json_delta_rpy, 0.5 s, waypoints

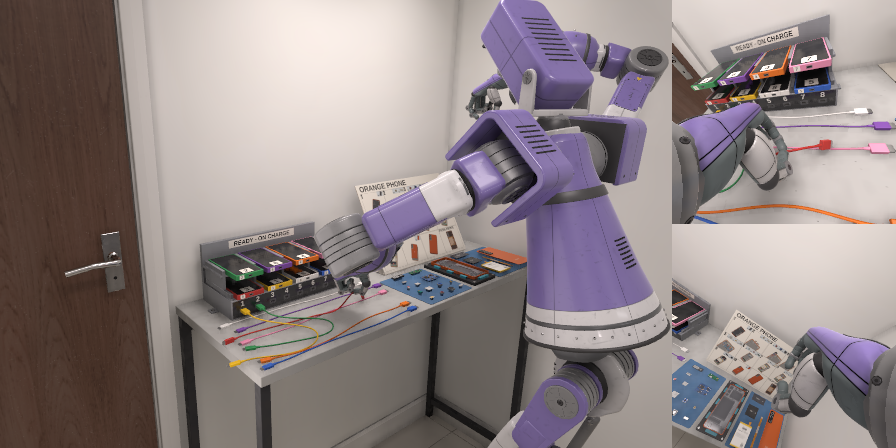R 400 -274 1331, 0 0 -100, 100 0 0, 11, tips 17 28 106, 17 66 108, 6 43 74, -10 40 66. L 424 197 896, 12 -27 -96, -90 -44 1, 0, tips 18 -39 106, 19 -51 108, 7 -45 64, -10 -43 57. Base. Camera -479 1000 1428, 74 -61 -27, -63 -77 1

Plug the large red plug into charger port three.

{"right": {"position": {"x": 0.0, "y": 0.0, "z": 0.1}, "thumb": {"thumb_x": -0.4, "thumb_y": 0.0, "thumb_z": -0.6}, "index": {"index_x": -0.1, "index_y": 0.1, "index_z": 0.0}, "middle": {"middle_x": 0.0, "middle_y": 0.0, "middle_z": 0.1}, "ring": {"ring_x": 0.0, "ring_y": 0.0, "ring_z": 0.6}}, "left": {"position": {"x": -7.8, "y": -9.8, "z": -11.0}, "rotation": {"roll": -0.2, "pitch": 0.1, "yaw": -17.6}, "thumb": {"thumb_x": 0.4, "thumb_y": -4.8, "thumb_z": -2.2}, "index": {"index_x": 0.6, "index_y": 5.2, "index_z": -3.2}, "middle": {"middle_x": 0.0, "middle_y": 0.1, "middle_z": -0.6}, "ring": {"ring_x": 0.1, "ring_y": 0.8, "ring_z": -0.4}}}
